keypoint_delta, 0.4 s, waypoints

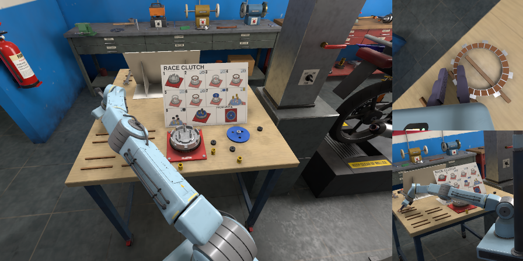R -478 568 762, -62 73 29, 45 3 89, 19. Head -40 42. Camera 611, 0 67 74, 100 0 0

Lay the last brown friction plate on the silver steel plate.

R508526504493496487487497490 E501500
